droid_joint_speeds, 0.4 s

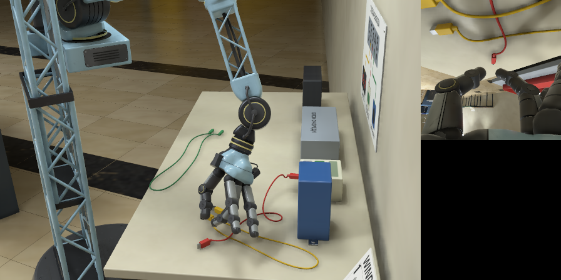R joints 59 65 -12 88 -37 40 43, 192 -709 854, -53 -15 -83, 25 -97 2, 19, tips 0 -22 176, 30 125 157, 0 20 178, -30 122 159. Torso joints 652. Base. Camera -224 -1783 1579, 33 85 -41, 92 -39 -5

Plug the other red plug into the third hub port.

[0.00, 0.02, -0.01, -0.02, -0.01, 0.00, -0.01, 0.87, 0.000, 0.000, 0.000, 0.000, 0.000, 0.000, 0.000, 0.000, 0.000, 0.000, 0.000, 0.000, -0.001, 0.000, 0.000, 0.000]
